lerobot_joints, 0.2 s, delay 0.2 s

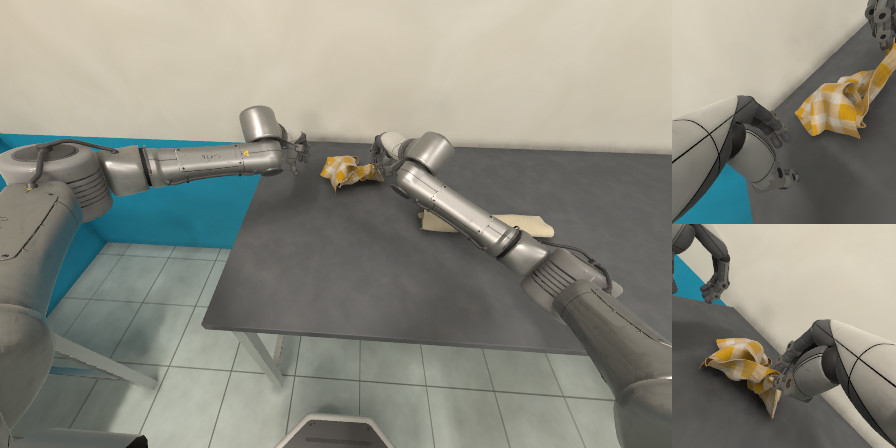R joints 47 31 -45 91 21 -49 39, 801 -82 915, 38 16 -91, 83 37 41, 0, tips 18 46 133, 25 61 135, 7 62 135, -11 56 131. L joints 70 47 -78 89 42 -47 61, 804 150 902, 14 -3 -99, -96 25 -14, 40, tips 14 -23 134, 25 -79 135, 6 -79 135, -11 -79 131. Torso joints 690. Base. Head 3 48. Camera 136 5 1386, 67 4 -75, 5 -100 0
{"right_j1.pos": 47.1, "right_j2.pos": 31.2, "right_j3.pos": -44.6, "right_j4.pos": 91.1, "right_j5.pos": 21.3, "right_j6.pos": -48.6, "right_j7.pos": 38.6, "right_grip.pos": 0, "right_thumb_x.pos": 17.9, "right_thumb_y.pos": 46.1, "right_thumb_z.pos": 133.1, "right_index_x.pos": 25.3, "right_index_y.pos": 61.3, "right_index_z.pos": 135.4, "right_middle_x.pos": 6.7, "right_middle_y.pos": 61.6, "right_middle_z.pos": 135.1, "right_ring_x.pos": -11.2, "right_ring_y.pos": 55.6, "right_ring_z.pos": 131.3, "left_j1.pos": 69.8, "left_j2.pos": 47.4, "left_j3.pos": -78.2, "left_j4.pos": 88.9, "left_j5.pos": 42.1, "left_j6.pos": -47.0, "left_j7.pos": 61.4, "left_grip.pos": 39, "left_thumb_x.pos": 14.0, "left_thumb_y.pos": -22.8, "left_thumb_z.pos": 134.1, "left_index_x.pos": 24.6, "left_index_y.pos": -79.1, "left_index_z.pos": 135.2, "left_middle_x.pos": 6.5, "left_middle_y.pos": -79.0, "left_middle_z.pos": 135.0, "left_ring_x.pos": -11.2, "left_ring_y.pos": -79.4, "left_ring_z.pos": 131.3, "t1.pos": 689.7, "forward.pos": 0.0, "left.pos": 0.0, "turn_left.pos": 0.0, "pan.pos": 3.1, "tilt.pos": 47.9}

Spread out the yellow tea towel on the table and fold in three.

{"right_j1.pos": 47.6, "right_j2.pos": 32.4, "right_j3.pos": -44.5, "right_j4.pos": 93.2, "right_j5.pos": 23.3, "right_j6.pos": -49.4, "right_j7.pos": 37.9, "right_grip.pos": 0, "right_thumb_x.pos": 19.9, "right_thumb_y.pos": 70.1, "right_thumb_z.pos": 121.1, "right_index_x.pos": 22.0, "right_index_y.pos": 45.7, "right_index_z.pos": 129.2, "right_middle_x.pos": 6.0, "right_middle_y.pos": 54.5, "right_middle_z.pos": 131.8, "right_ring_x.pos": -11.3, "right_ring_y.pos": 56.0, "right_ring_z.pos": 131.3, "left_j1.pos": 69.8, "left_j2.pos": 47.3, "left_j3.pos": -78.2, "left_j4.pos": 88.9, "left_j5.pos": 42.1, "left_j6.pos": -47.0, "left_j7.pos": 61.4, "left_grip.pos": 38, "left_thumb_x.pos": 13.9, "left_thumb_y.pos": -22.2, "left_thumb_z.pos": 134.1, "left_index_x.pos": 24.7, "left_index_y.pos": -79.5, "left_index_z.pos": 135.3, "left_middle_x.pos": 6.5, "left_middle_y.pos": -79.7, "left_middle_z.pos": 135.1, "left_ring_x.pos": -11.2, "left_ring_y.pos": -79.3, "left_ring_z.pos": 131.3, "t1.pos": 689.7, "forward.pos": 0.0, "left.pos": 0.0, "turn_left.pos": 0.0, "pan.pos": 3.1, "tilt.pos": 47.8}
